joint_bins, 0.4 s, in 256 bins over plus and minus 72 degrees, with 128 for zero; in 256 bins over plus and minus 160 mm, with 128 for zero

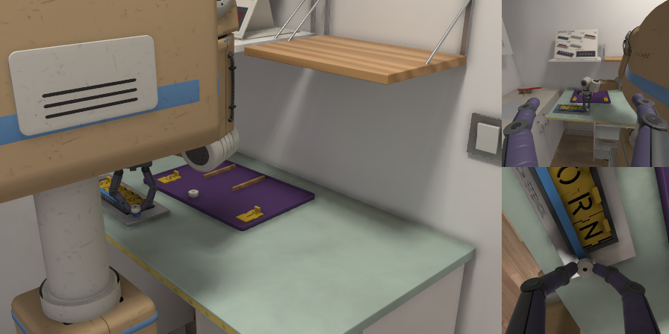R joints 1 8 -17 101 40 -103 93, 309 -277 38, -1 0 -100, -42 -91 0, 18, tips 0 -18 145, 0 17 146. L joints -13 52 39 131 -66 50 152, 249 233 444, 12 -99 -7, -99 -12 2, 126, tips 0 75 146, 0 -74 147. Torso joints 724. Base. Camera -781 311 614, 70 -61 -37, -66 -75 -1

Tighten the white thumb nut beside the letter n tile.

129 130 124 127 138 127 150 6 128 128 128 128 129 128 128 128 128 128 128 128 128 255 128 128 128 128 128 128 128 128 128 128
